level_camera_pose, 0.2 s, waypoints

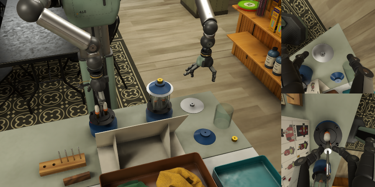R -224 935 1103, 0 100 0, -47 0 88, 21, tips 0 -20 145, 23 97 134, 0 18 146, -23 97 134. L 342 987 1360, 0 100 -1, 92 -1 -39, 106, tips 0 63 145, 23 -102 129, 0 -61 147, -23 -101 131. Base. Camera 1146, -1 63 78, 100 2 0
R444734526500600500453500588021t500500500i500500500m500500500r500500500 L585747590500600499592499461106t500500500i500500500m500500500r500500500 B500500500

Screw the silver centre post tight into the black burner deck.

R444733526500600500415500553022t500499500i500505496r500505496 Lr500497497
